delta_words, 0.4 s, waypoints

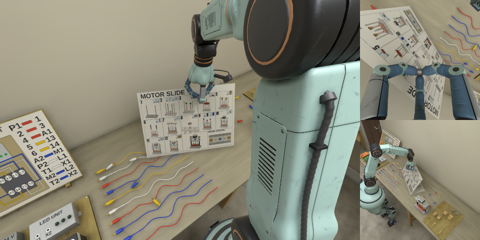R 75 432 503, 1 100 0, -83 0 -55, 14, tips 0 -16 132, 13 7 132, -13 7 132. Base. Camera 696, 0 74 67, 100 0 0

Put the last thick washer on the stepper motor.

R right 1 tipaway 0 close 14t500509494i488492490m512494492 B486462500
